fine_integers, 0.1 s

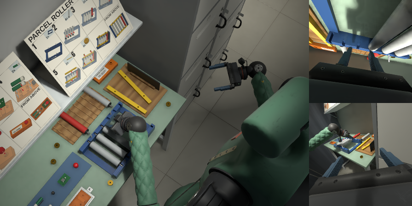R 423 -386 197, 64 75 -19, 76 -65 -2, 110. L 664 78 81, 68 8 -73, -11 99 1, 50. Base. Camera 129 505 1742, 25 -35 -90, -75 -66 5
42288,-38611,19678,-18947,-8521,-15517,11000,66365,7814,8088,-1327,23856,606,5011,0,0,0

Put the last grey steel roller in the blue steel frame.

42297,-38657,19669,-18935,-8515,-15524,11000,71241,5291,8311,-1316,23853,594,5011,-3,-9,-1
